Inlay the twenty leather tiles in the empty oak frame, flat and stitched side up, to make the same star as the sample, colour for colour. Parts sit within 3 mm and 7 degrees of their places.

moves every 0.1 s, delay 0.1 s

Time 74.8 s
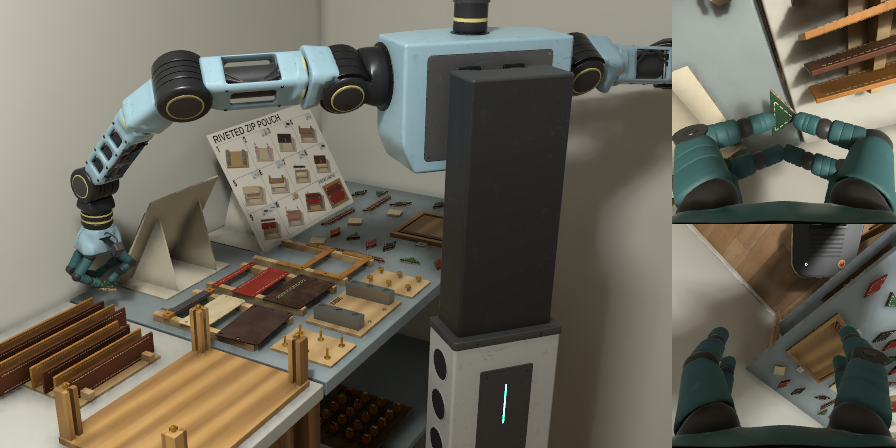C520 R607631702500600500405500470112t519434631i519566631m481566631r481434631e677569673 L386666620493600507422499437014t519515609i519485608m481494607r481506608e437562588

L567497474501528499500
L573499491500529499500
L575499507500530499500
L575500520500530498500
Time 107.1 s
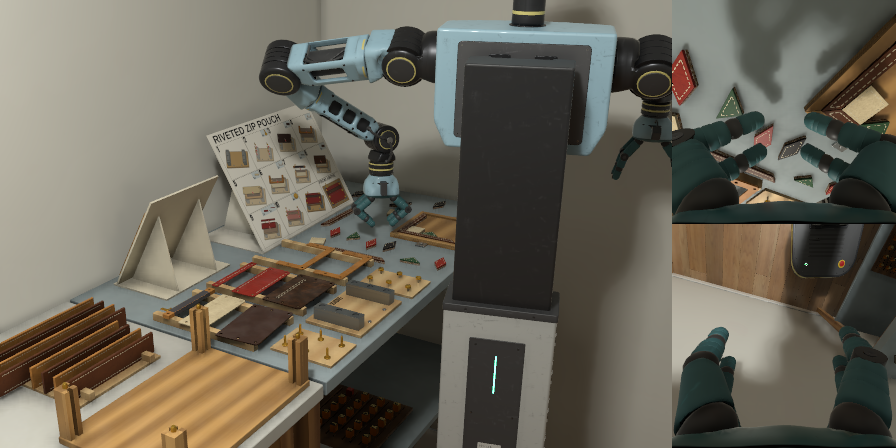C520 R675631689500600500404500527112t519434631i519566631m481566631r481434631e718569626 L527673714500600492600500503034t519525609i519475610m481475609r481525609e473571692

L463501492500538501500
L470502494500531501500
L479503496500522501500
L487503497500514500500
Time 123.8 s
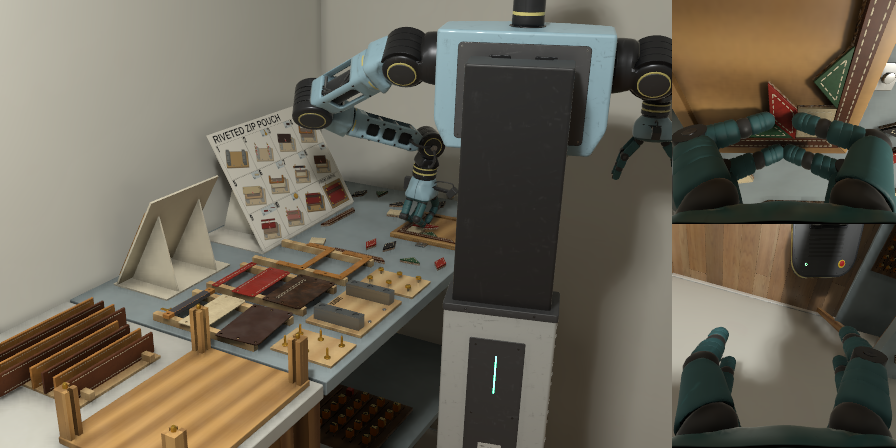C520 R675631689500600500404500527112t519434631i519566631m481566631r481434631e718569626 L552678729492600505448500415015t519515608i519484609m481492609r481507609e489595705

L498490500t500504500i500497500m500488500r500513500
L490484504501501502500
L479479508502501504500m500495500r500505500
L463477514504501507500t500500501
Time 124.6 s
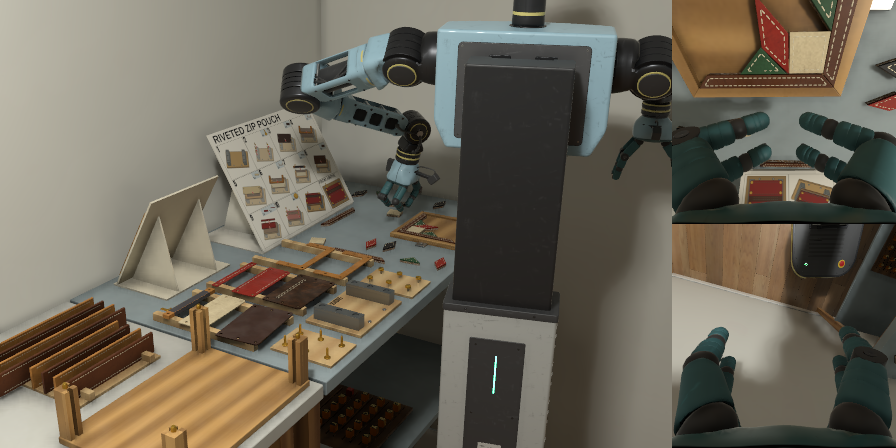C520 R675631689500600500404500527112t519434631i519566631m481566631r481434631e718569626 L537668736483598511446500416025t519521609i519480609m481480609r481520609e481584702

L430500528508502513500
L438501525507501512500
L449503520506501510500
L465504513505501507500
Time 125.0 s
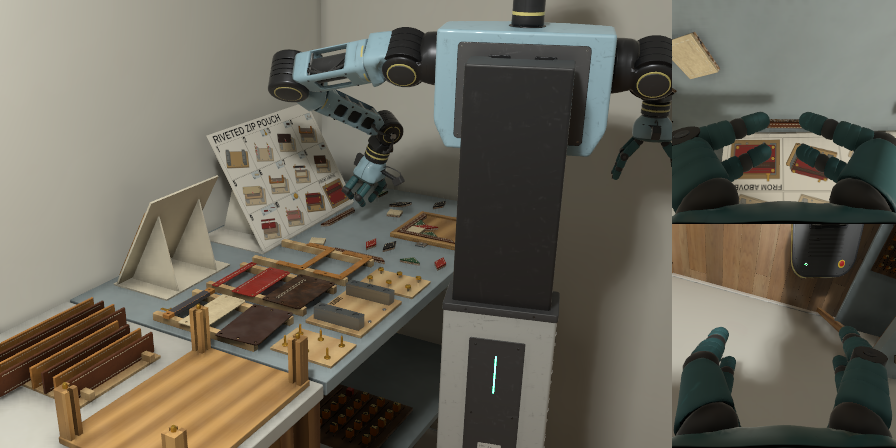C520 R675631689500600500404500527112t519434631i519566631m481566631r481434631e718569626 L511668747469593521445500417025t519521609i519480609m481480609r481520609e476576697

L478504508
L490503503
hold
L499500499500500501500
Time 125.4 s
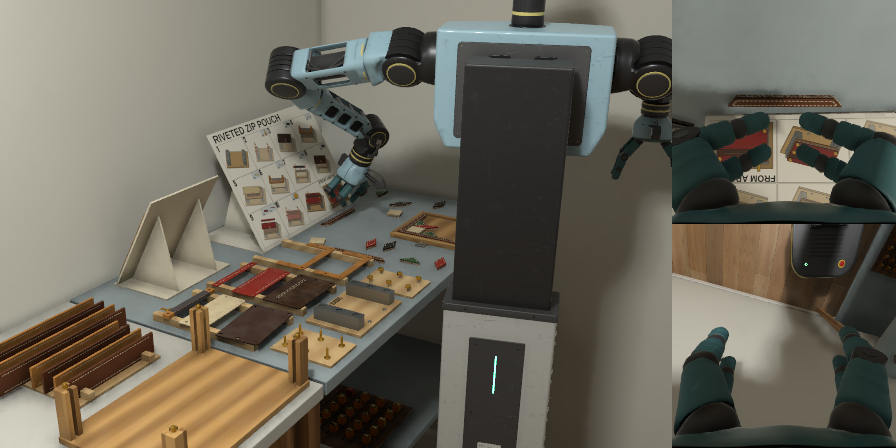C520 R675631689500600500404500527112t519434631i519566631m481566631r481434631e718569626 L504669750465590524444500417025t519521609i519480609m481480609r481520609e475576696

L500500499
hold
hold
Lt500497503i500500503m500500503r500500503
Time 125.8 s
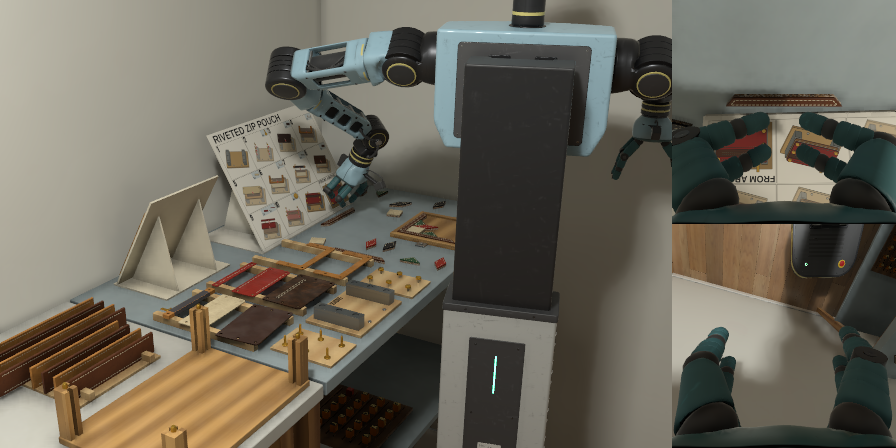C520 R675631689500600500404500527112t519434631i519566631m481566631r481434631e718569626 L504669750464590524444500417025t519521609i519480609m481480609r481520609e475576696

Lt500488510i500503515m500502515r500498515
Lt500474515i500507526m500507526r500494526
Lt500462511i500509527m500509527r500491527
Lt500456499i500509518m500509518r500491518
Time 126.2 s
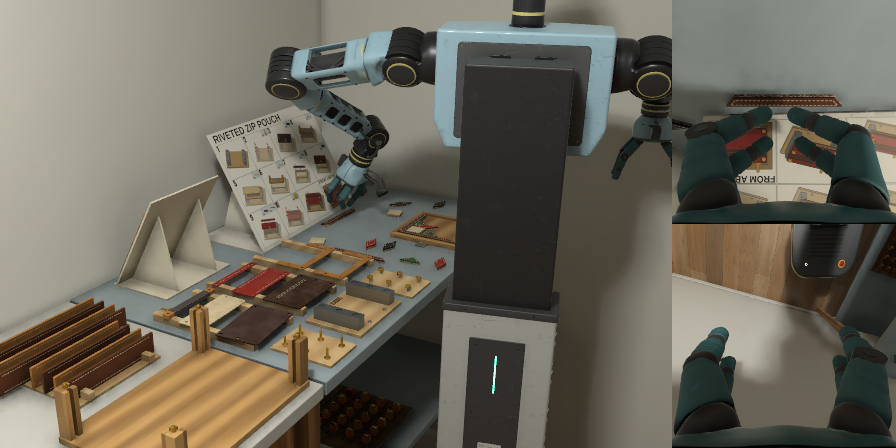C520 R675631689500600500404500527112t519434631i519566631m481566631r481434631e718569626 L504669750464590524444499417007t519505623i519482627m481481627r481519627e475576696

Lt500465492
Lt500476489i500508501
Lt499483488i500509499m500503499r500497499
Lt495496496i500524493m500503495r500497495
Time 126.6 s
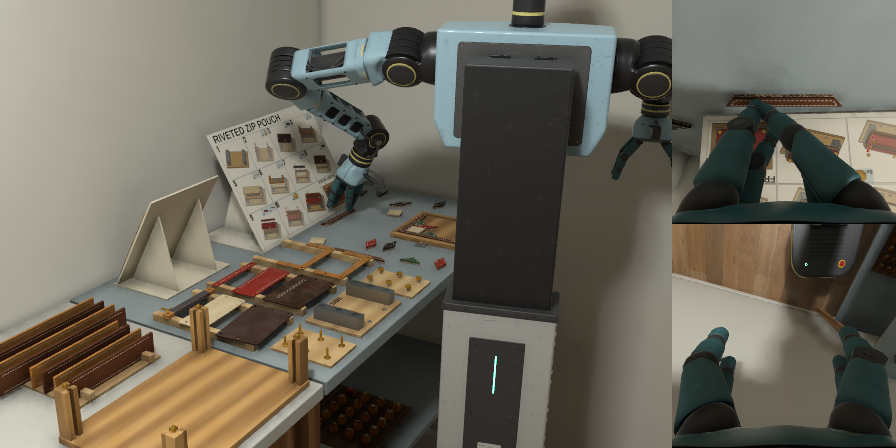C520 R675631689500600500404500527112t519434631i519566631m481566631r481434631e718569626 L504669750464590524444499417000t519480629i519469641m481489640r481511640e475576696

Lt491508501i500519484m500500483r500500483
Lt486517502i500517470m500501471r500499471
Lt487520502i500511471m500496470r500504470
Lt492510500i500507475
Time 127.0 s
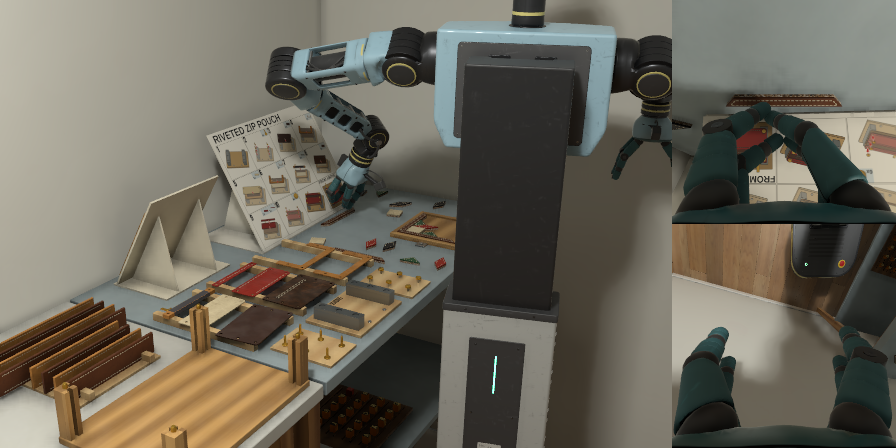C520 R675631689500600500404500527112t519434631i519566631m481566631r481434631e718569626 L504669750464590524444499417000t508491630i519482627m481492622r481508622e475576696

Lt496506500i500500489
Lt498501500i500498496
Lt499501500i500500497
Lt499500500i500501496
Lt499499500i500502497
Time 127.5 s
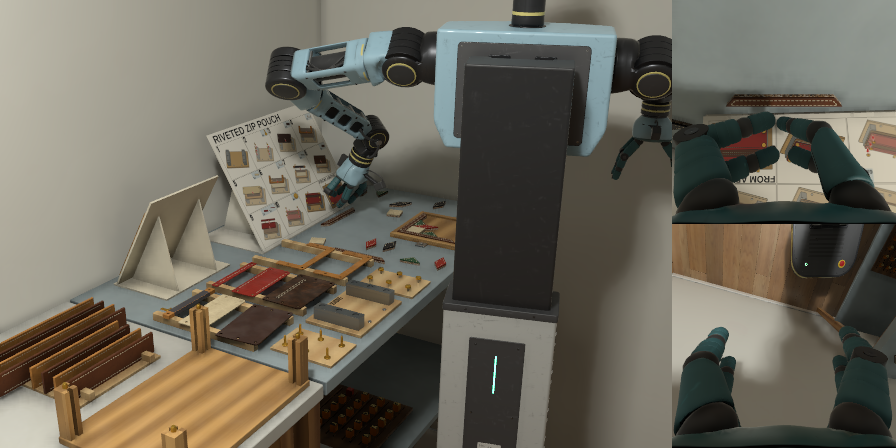C520 R675631689500600500404500527112t519434631i519566631m481566631r481434631e718569626 L504669750464590524444499417000t502499631i519486607m481488605r481512605e475576696

hold
Lt499499500i500501499
Lt499500501i500501499
hold
Lt499501501
hold
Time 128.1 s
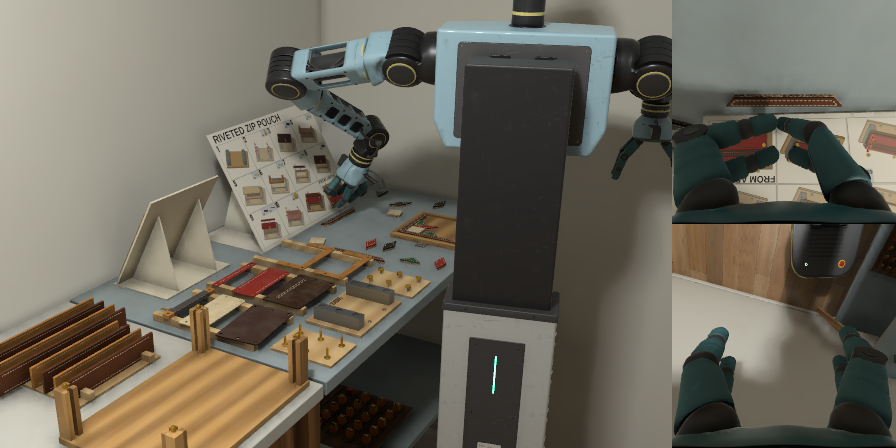C520 R675631689500600500404500527112t519434631i519566631m481566631r481434631e718569626 L504669750464590524444499417000t501499632i519487606m481488605r481512605e475576696

L499500500
L494506502
L489511505501500500500
L490515504
L494515502
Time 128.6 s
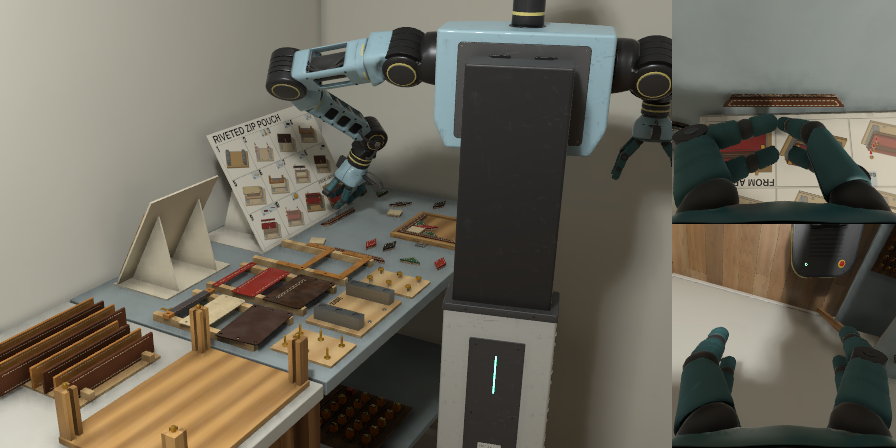C520 R675631689500600500404500527112t519434631i519566631m481566631r481434631e718569626 L502671751464590524444500417000t501500632i519487606m481488605r481512605e476577697

L498512500
L500508499
L503505498
L506502496
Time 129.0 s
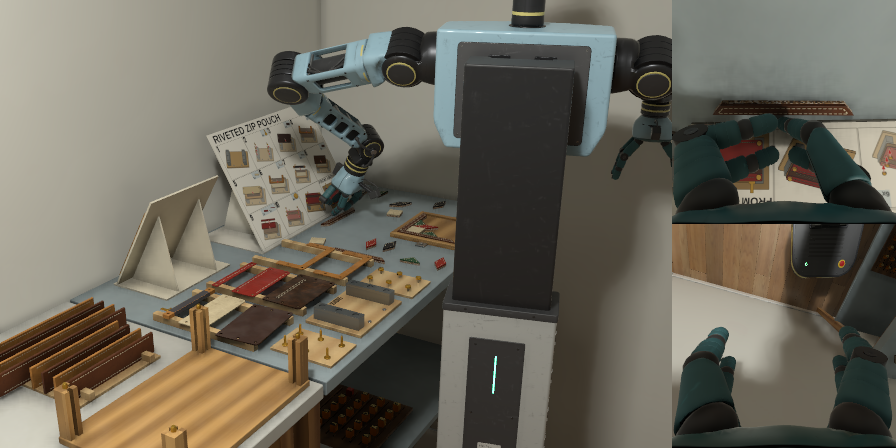C520 R675631689500600500404500527112t519434631i519566631m481566631r481434631e718569626 L501676752464590524444500417000t501500632i519487606m481488605r481512605e476579697

L510500493
L513500490
L515500489
L516500489
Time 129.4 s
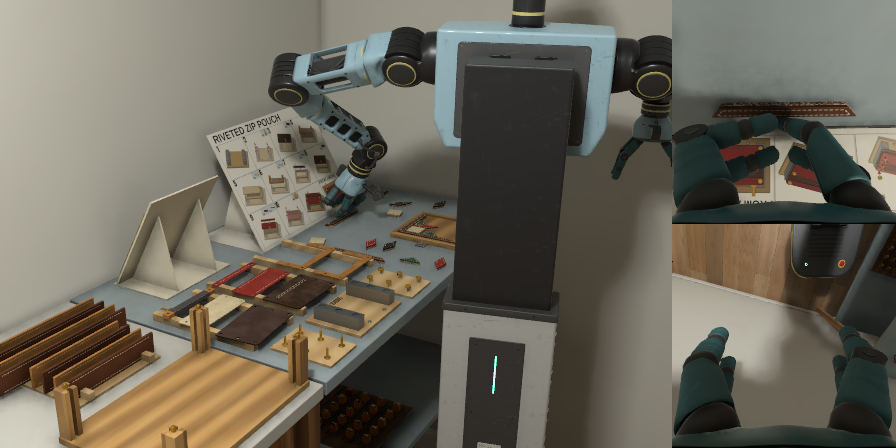C520 R675631689500600500404500527112t519434631i519566631m481566631r481434631e718569626 L504676750464590525444500417000t501500632i519487606m481488605r481512605e477580698

L511497492
L505493496
L500486499
L498480500
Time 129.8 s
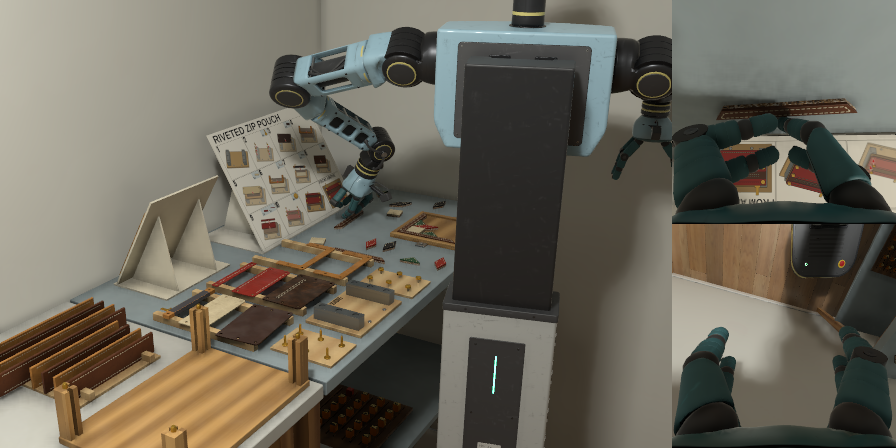C520 R675631689500600500404500527112t519434631i519566631m481566631r481434631e718569626 L508675747464590525444500417000t501500632i519487606m481488605r481512605e477581698

L499480500
L499484499
L500490499
hold
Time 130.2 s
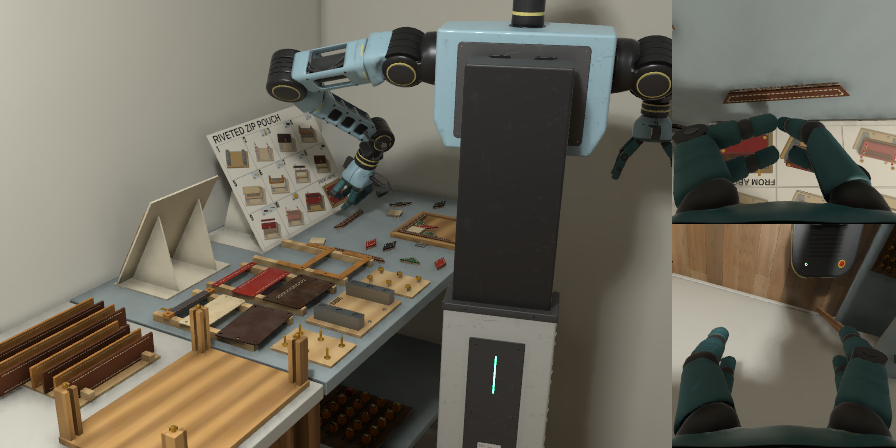C520 R675631689500600500404500527112t519434631i519566631m481566631r481434631e718569626 L507669747464590525444500417000t501500632i519487606m481488605r481512605e476577696

hold
hold
Lt500501500r500501500
Lt503510503i500495508m500494508r500506508
Lt508530507i500479522m500478522r500522522
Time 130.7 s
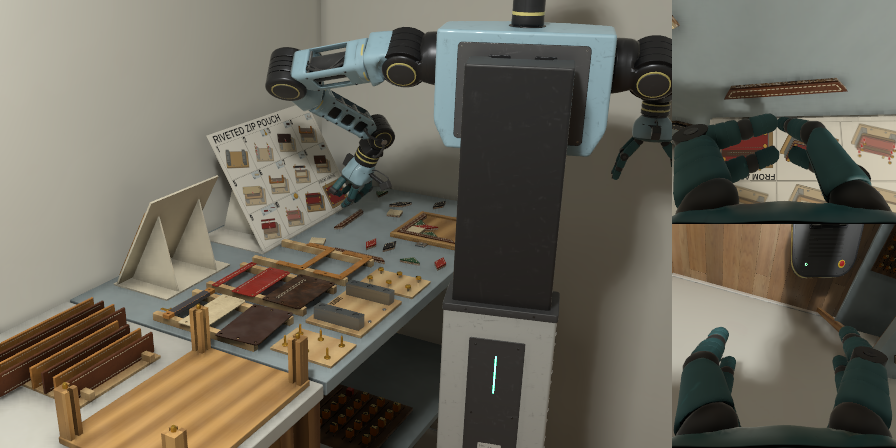C520 R675631689500600500404500527112t519434631i519566631m481566631r481434631e718569626 L507668748464590525444500417000t501500632i519487606m481488605r481512605e475576696

Lt512550503i500459526m500458526r500541526
Lt514554496i500453518m500452518r500547518
Lt510539493
Lt506522494i500480500m500480500r500521500
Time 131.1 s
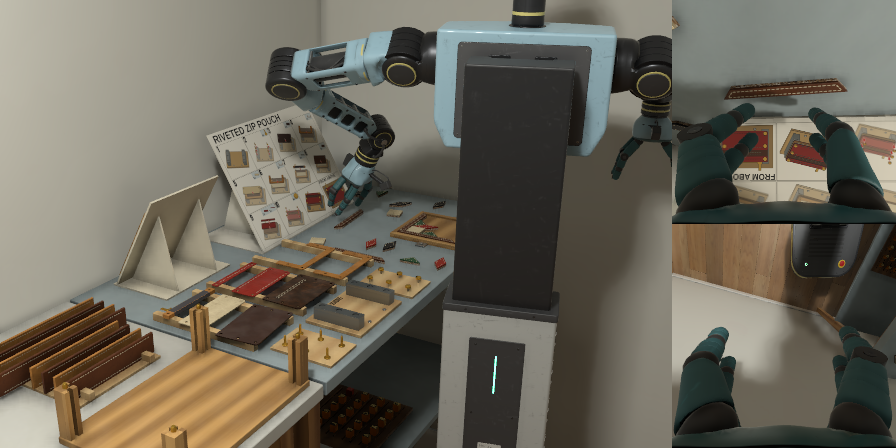C520 R675631689500600500404500527112t519434631i519566631m481566631r481434631e718569626 L507668748464590525444500417074t512544638i519454631m481454631r481545631e475576696

Lt503509497m500492499
hold
L500500499500499500500t501495499i500506500m500506500r500494500
L500500499499493498500t500488500i500512500m500512500r500488500
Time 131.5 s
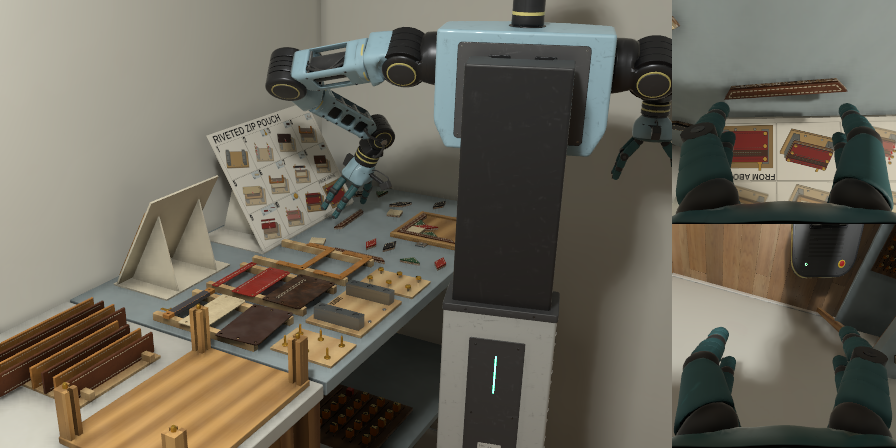C520 R675631689500600500404500527112t519434631i519566631m481566631r481434631e718569626 L507668748464590525444500417112t518566631i519434631m481434631r481566631e475576696

L501499499498486496500m500512500
L501499500497476494500t500489500i500510500m500511500r500489500
L502499500497467492500t500489500i500510500m500511500r500489500
L502499499497460490500t500489498i500511498m500511497r500489498
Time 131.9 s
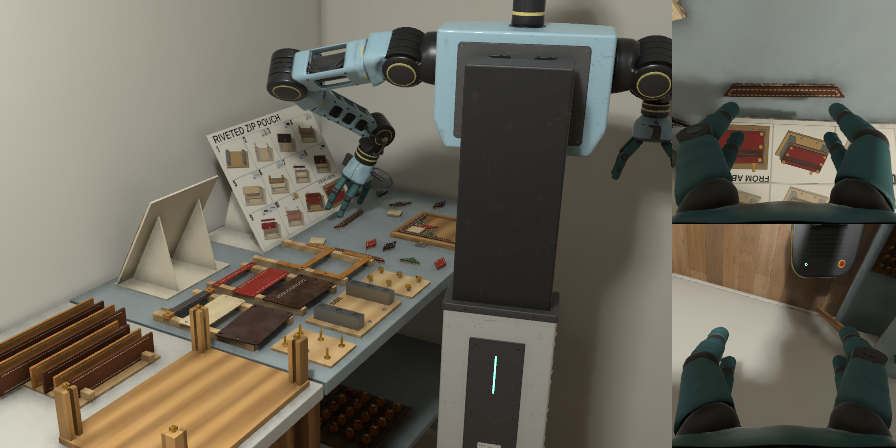C520 R675631689500600500404500527112t519434631i519566631m481566631r481434631e718569626 L507668747464592518456500410091t518554632i519446632m481446631r481554631e476577697

L503499499498456488500t500489491i500510494m500511492r500489493
L502499499500454487500t500487485i500511488m500513486r500488487
L503499498502453487500t500485483i500516483m500516483r500484483
L502499498503452487500t500488487i500514485m500513486r500486485
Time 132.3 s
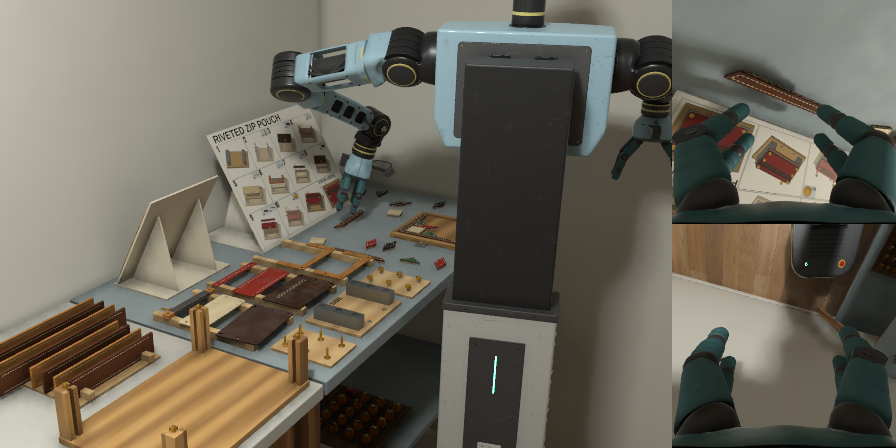C520 R675631689500600500404500527112t519434631i519566631m481566631r481434631e718569626 L508668747472596499504500400064t519539624i519458627m481460625r481541626e477578699

L502500498505452488500t500491491i500511488m500510490r500489489
L502504497506453489500t500492495i500508492m500508494r500491493
L502509497508454490500t500498497i500508495m500508496r500492496
L502513497508460492500t500497499i500502498m500502498r500498498
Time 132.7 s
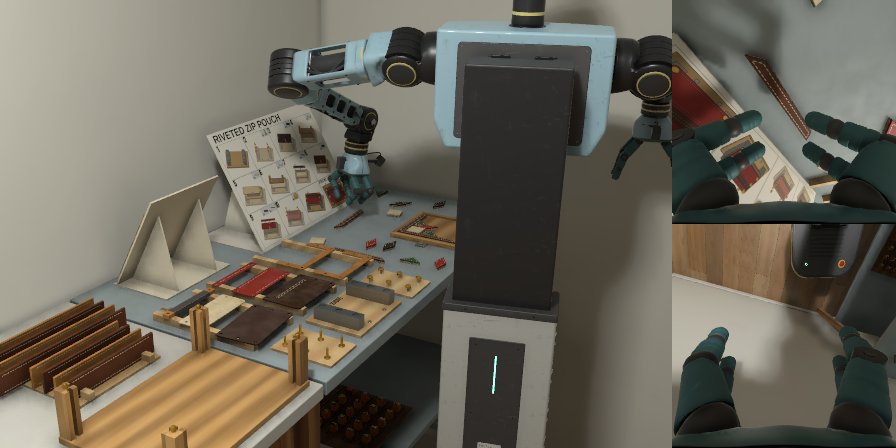C520 R675631689500600500404500527112t519434631i519566631m481566631r481434631e718569626 L510669746489599493557501418035t519525610i519473611m481474611r481526611e476576697

L502515497507467493500t500497500i500503499m500504499r500497499
L501512498505477496500t500498500i500502499m500502499r500498499
L500507498503486497500t500497498i500505497m500505497r500494497
L500503499502493499500t500499499i500502499m500501499r500498499
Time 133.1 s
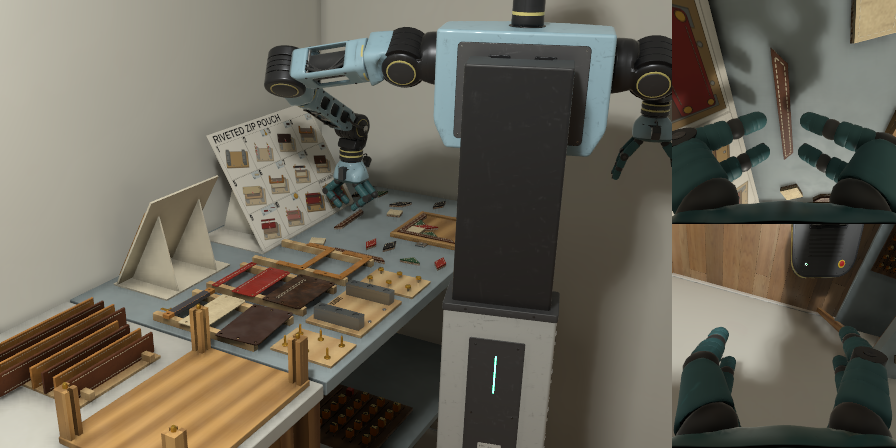C520 R675631689500600500404500527112t519434631i519566631m481566631r481434631e718569626 L511673746499600498585500448027t519521609i519478609m481479609r481522609e475575695

L500502499t500497499i500503499m500503499r500497499
Lt500500501i500500501m500500501r500500501
L500501499m500499501r500501501
L500501499
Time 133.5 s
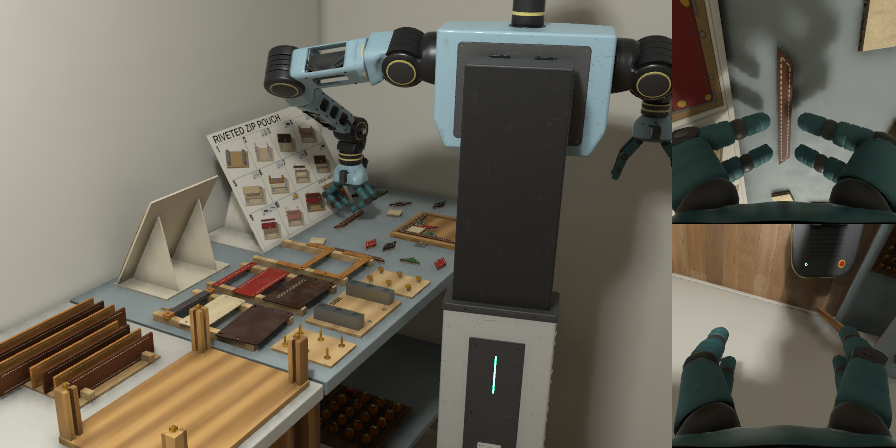C520 R675631689500600500404500527112t519434631i519566631m481566631r481434631e718569626 L511675746500600500588500453022t519519608i519481608m481481608r481518608e475575695

Lm500499501
Li500500501
hold
hold
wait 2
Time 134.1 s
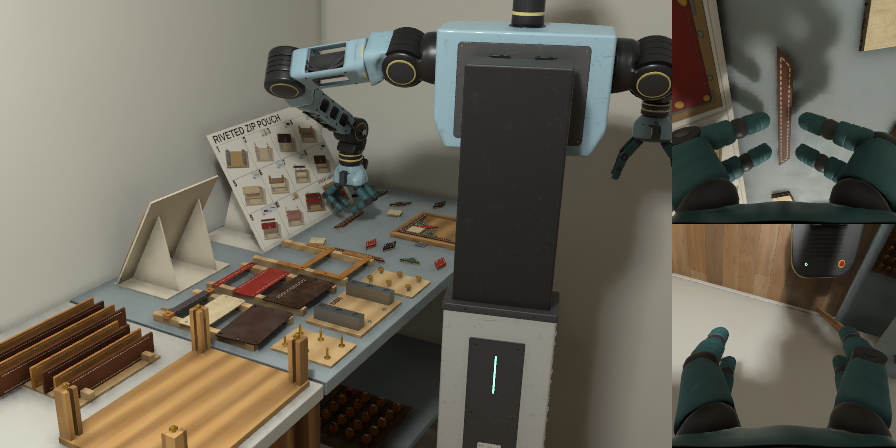C520 R675631689500600500404500527112t519434631i519566631m481566631r481434631e718569626 L511675746500600500588500453024t519520609i519480609m481480609r481520609e475575695

hold
L500503499t500499500i500502499m500502499r500499500
L500507499t500498499i500504498m500504498r500496499
L500510499t500499500i500501499m500501499r500499500
L500511498t500498499i500503499m500503499r500497499
L501511498t500500501i500500501m500500501r500499500
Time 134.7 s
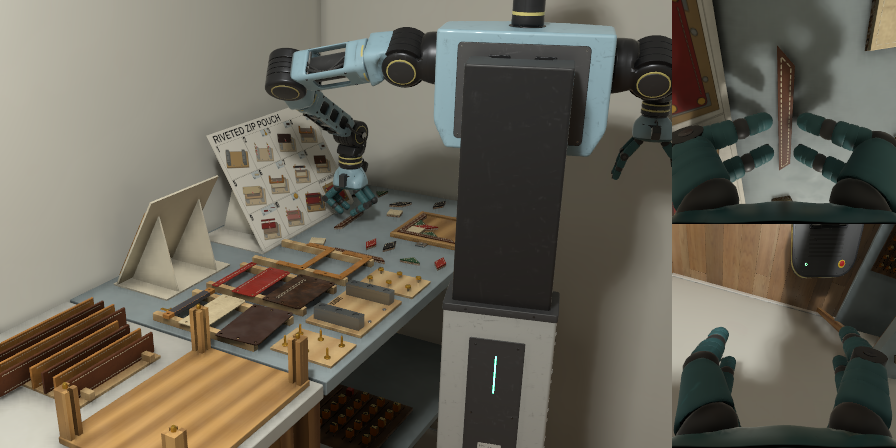C520 R675631689500600500404500527112t519434631i519566631m481566631r481434631e718569626 L510677746500600500588500453020t519519608i519482608m481482608r481518608e475576695

L501509499t500498499i500503499m500503499r500497499
L500506499t500501501i500499501m500499501r500501501
L500504499t500499500i500502500m500502500r500498500
Lt500501501i500499501m500499501r500501501
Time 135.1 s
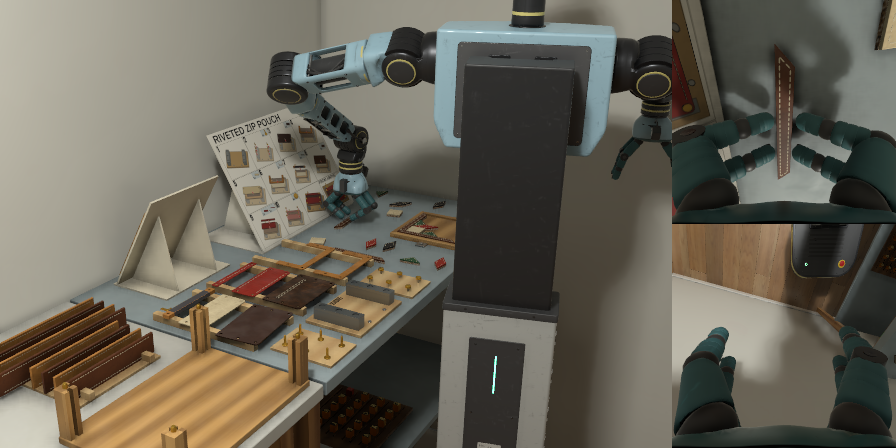C520 R675631689500600500404500527112t519434631i519566631m481566631r481434631e718569626 L511680746500600500588500453018t519518608i519483608m481483608r481516608e476579696

Lt500499499i500502499m500502499r500498499
Lt500499501i500499501m500499501r500501501
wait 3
Lt500495499i500505500m500505500r500495500
hold
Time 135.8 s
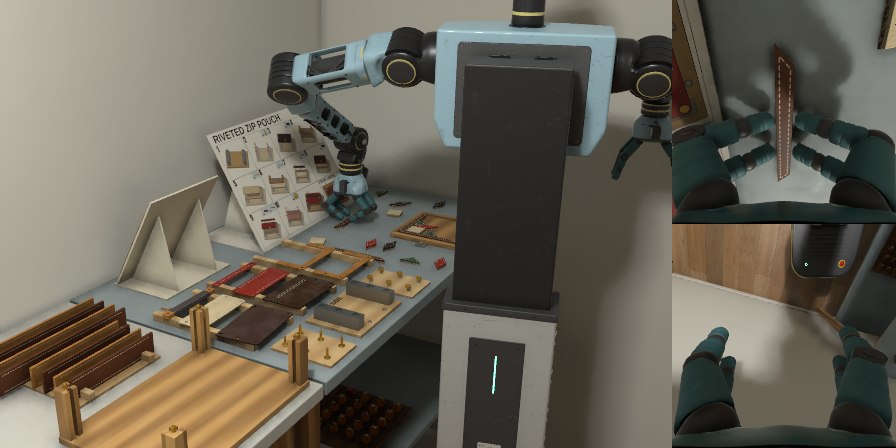C520 R675631689500600500404500527112t519434631i519566631m481566631r481434631e718569626 L511681746500600500588500453017t519517610i519483609m481483609r481516609e476579696

Lt500495500i500505500m500505500r500495500
Lt500495500i500505500m500505500r500495500
Lt500500499i500501500m500501500r500499500
Lt500499498i500503497m500503497r500497497
